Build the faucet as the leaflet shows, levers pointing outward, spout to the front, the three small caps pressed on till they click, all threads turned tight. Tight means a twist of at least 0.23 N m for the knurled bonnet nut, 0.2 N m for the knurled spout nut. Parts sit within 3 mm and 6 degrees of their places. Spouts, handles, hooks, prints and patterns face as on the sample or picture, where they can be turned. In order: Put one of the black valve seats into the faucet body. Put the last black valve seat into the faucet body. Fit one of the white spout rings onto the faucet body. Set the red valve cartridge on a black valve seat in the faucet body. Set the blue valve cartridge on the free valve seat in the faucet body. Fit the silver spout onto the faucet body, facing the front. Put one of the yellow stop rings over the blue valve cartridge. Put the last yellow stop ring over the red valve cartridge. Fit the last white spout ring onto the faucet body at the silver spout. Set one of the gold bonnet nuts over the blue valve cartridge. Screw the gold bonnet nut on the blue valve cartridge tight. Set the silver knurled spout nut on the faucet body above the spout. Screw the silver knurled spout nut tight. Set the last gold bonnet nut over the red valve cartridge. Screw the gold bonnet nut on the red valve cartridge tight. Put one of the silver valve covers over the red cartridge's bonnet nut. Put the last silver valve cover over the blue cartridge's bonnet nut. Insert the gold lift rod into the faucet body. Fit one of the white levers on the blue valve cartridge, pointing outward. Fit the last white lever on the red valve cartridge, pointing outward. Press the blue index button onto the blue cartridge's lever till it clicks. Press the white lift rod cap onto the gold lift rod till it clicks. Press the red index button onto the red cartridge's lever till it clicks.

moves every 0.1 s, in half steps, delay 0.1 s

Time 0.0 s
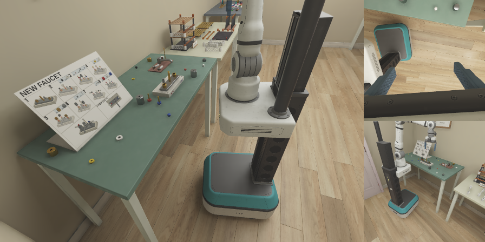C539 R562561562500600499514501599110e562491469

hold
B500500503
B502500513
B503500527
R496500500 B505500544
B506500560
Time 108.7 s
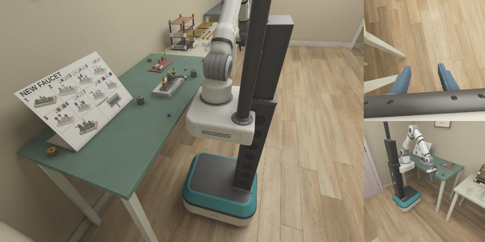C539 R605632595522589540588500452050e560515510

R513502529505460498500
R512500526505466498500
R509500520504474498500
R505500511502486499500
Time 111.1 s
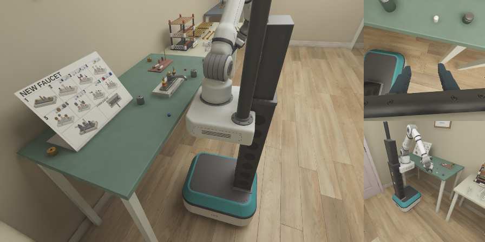C539 R567627569446584504507500600050e563514507

R500500500
hold
R498498501
R497482499
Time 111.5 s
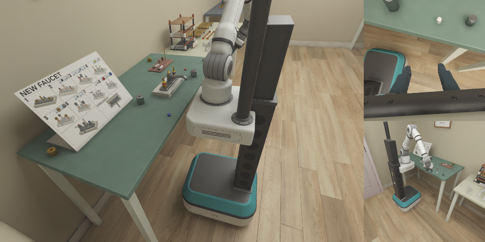C539 R566627568446584503505500600050e563514507

R490464498
R468446492500496500500
R442436489500492500500
R419436486500490500500
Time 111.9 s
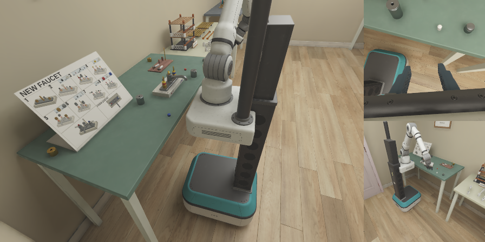C539 R562619568446584502504500600050e560510504

R405442484500488500500
R397452481499484503500
R392458481499482503500
R391464481500482500500
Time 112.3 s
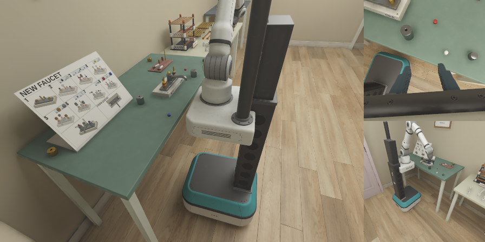C539 R543608564446584497494500600050e548503497

R390468480500482500503
R389472478500480500500
R390474480499478503500
R390476480499478503500
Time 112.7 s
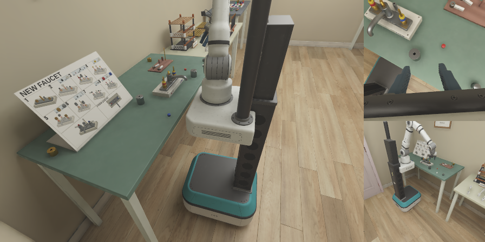C539 R520601560447584490480500598053e538498491

R390480480501478502500
R389482478500476500500
R387482479500476500503
R388484480500476500500
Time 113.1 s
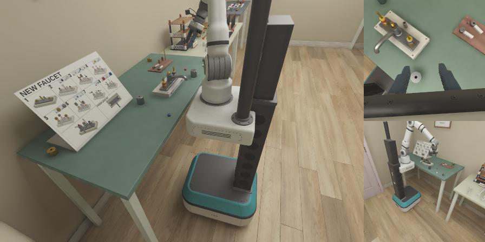C539 R500598556449584482467500594053e530497488

R388486480501476502500
R390486480499476503500
R390488480499476503500
R388490480500476500500
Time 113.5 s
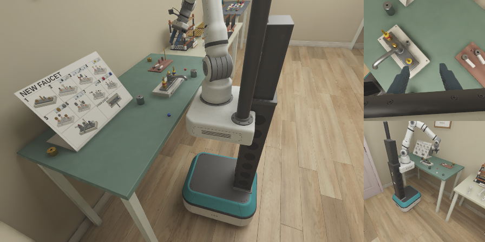C539 R474594551453584472449500586056e521497488

R388492480500476500504
R388494480500476500500
R388494480499476503500
R388494480499478503500
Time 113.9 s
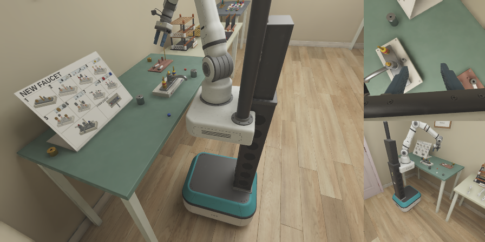C539 R454593548459584466436500577060e511500491

R388496480501478502500
R390498480500478500500
R390500480500480500500
R388502480499482503500
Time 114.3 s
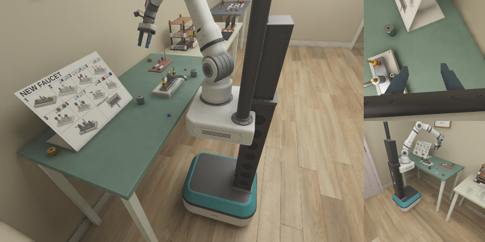C539 R431592543465584459425500566060e499505496

R388504480499482503500
R388508480501482502500
R389512482500484500500
R389516482500486500500
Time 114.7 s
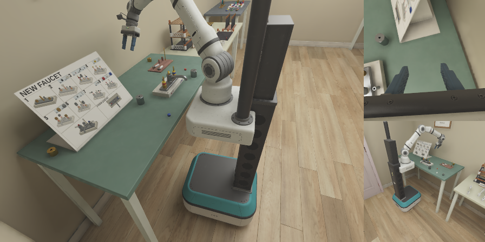C539 R405594539471584454415500553060e485515500

R391520483499488503500
R400530484499492503500
R415536486
R443536491
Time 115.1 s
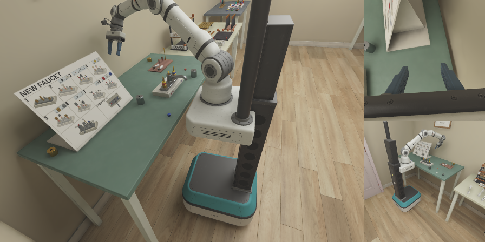C539 R383599535475584452412500547060e469529503

R472532495501500502500
R493518499
hold
R500500500
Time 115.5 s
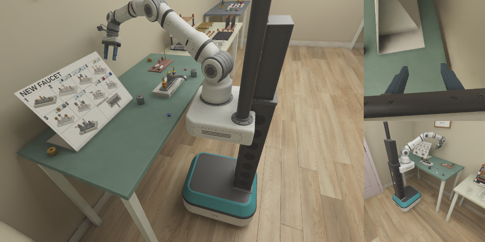C539 R378605534474584452412500547060e464537504

hold
R502496499
R505482496
R513468485
R534458463502494499500
R554456440504488498500
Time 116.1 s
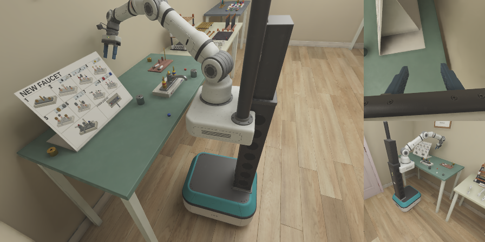C539 R378603534474584452412500547060e465534503

R568460423504480498500
R576470415505474496500
R578478410506470495500
R577482408507468497500
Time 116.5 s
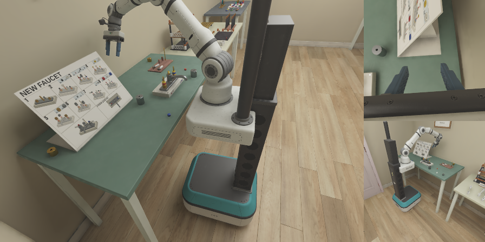C539 R391594519481585451407500536060e474518493

R576486406508464499500
R576490406508462499497
R573492403508460499500
R570494402510458498500
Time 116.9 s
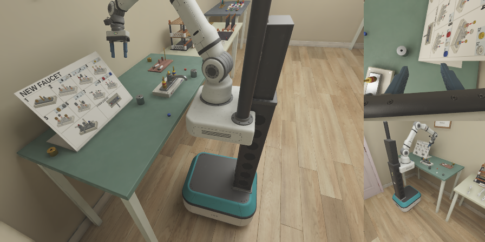C539 R405591502492588453401499515060e484505479

R568494403510456498500
R566496402509456500500
R563498401510454502500
R563500401510452502497
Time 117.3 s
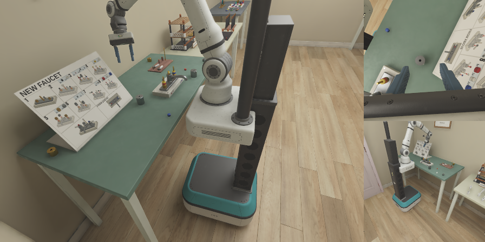C539 R421590480507591460402500482057e494497467

R558502401510452502500
R555502403510454502500
R550502403509454505500
R549502401507454506500
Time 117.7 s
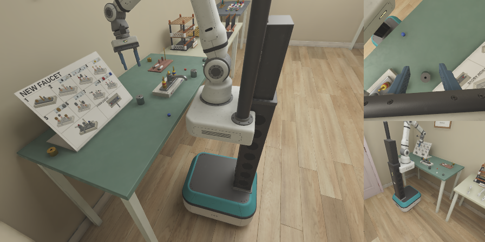C539 R433590459517594471413500450054e505493456

R547504400508454507500
R543506401508454507497
R542508400506454508500
R539508397503454507500
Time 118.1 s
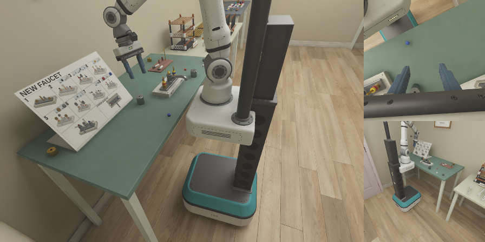C539 R443591439520597484434500425054e515491450

R535508394504454509500
R534510390504454509500
R531512389502454510500
R528514388501456508500
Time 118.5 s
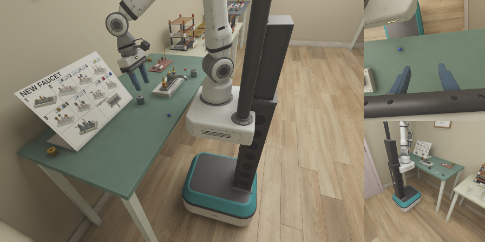C539 R450592420518598493459501409051e519490447

R526516387500460509500
R525516386500462509500
R523518386499462507500
R519520386499464507500
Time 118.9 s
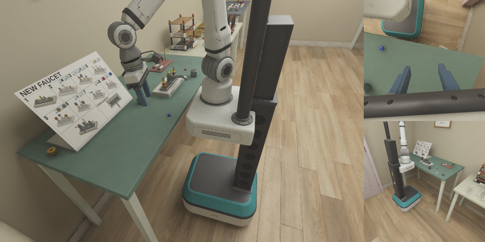C539 R456595397513599499488501401051e517491441

R516526385497468508500
R513528384496470506500
R512534387496472506500
R510540390498476505500
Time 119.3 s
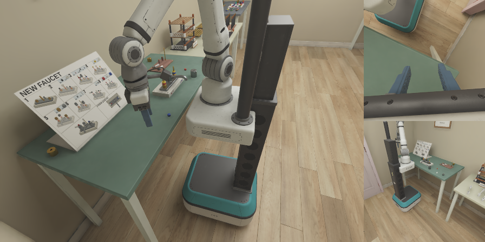C539 R461601372506600502517501401051e511493430

R509548399497484503500
R506554416498492501500
R502552446
R498540472498500501500
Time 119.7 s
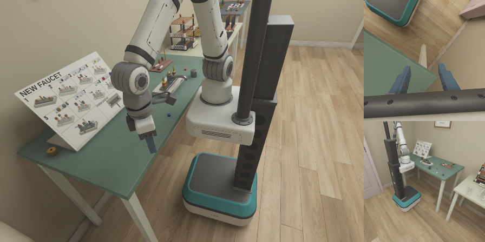C539 R463610351503600502529501404051e506499415

R499522492
R499508498
hold
hold
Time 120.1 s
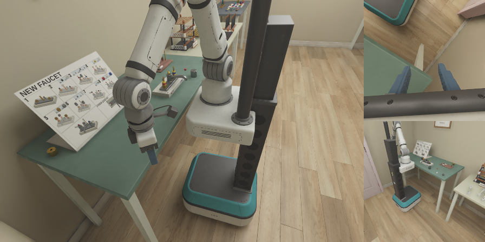C539 R463616348503600501529500404051e504501410

R506496499501504493500
R513494501504508485500
R523492498506514475500
R530488498507518466500
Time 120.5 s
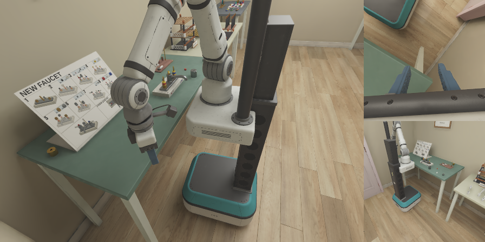C539 R465615348508600502527500404051e503502410

R536484497508522459500
R540482495506524455500
R539482493505522458500
R533484496503520463500
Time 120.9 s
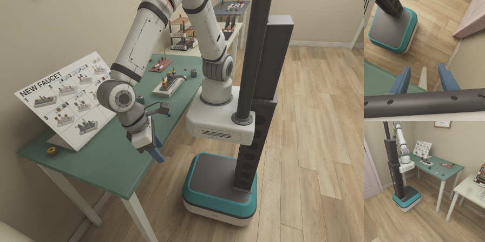C539 R472612347534594504512500401051e498505408

R524486496502514471500
R516492497500510480500
hold
R504498500501502497500
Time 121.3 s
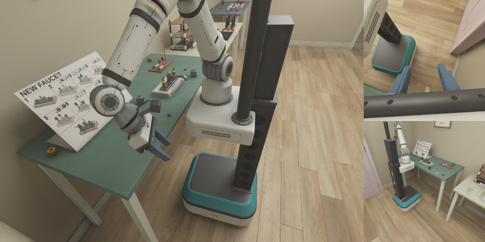C539 R477610346553585500501500400051e494507406

hold
R500500500
R496500502
R488496512
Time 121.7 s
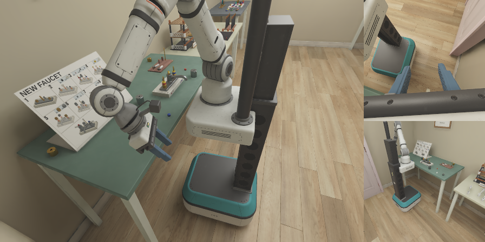C539 R477609346554584500500500400051e494507406

R476494524498506501500
R458492543500522504500
R445492558501540508500
R437492570502558510500
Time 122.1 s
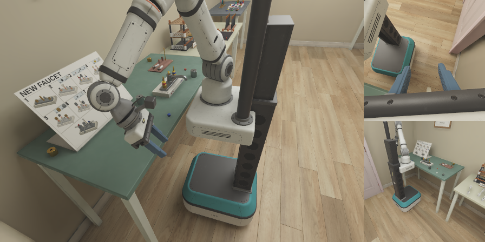C539 R473609351553585497494500400051e493505410

R434494574503570512500
R439494574506576513500
R445496573508576514500
R451496571510576513500
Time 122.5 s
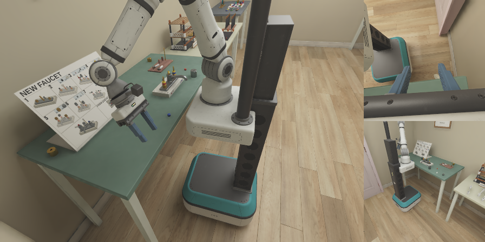C539 R461607363543588479456500410051e496499424

R454496569511574510500
R459496569512574508500
R463498569514576507500
R467498572516576506500
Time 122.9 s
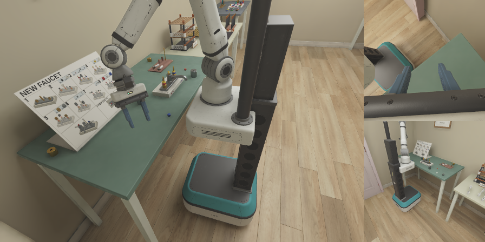C539 R451606378521592468416500446051e504494435

R469498573515576504500
R475498575513576501500
R477498576514576498500
R481498579516576497500
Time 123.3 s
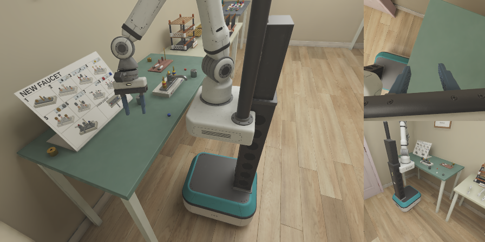C539 R444606395499596473400500504051e511492442

R483498580515576495500
R487498583515576493500
R490498586512576492500
R495498590510576489500
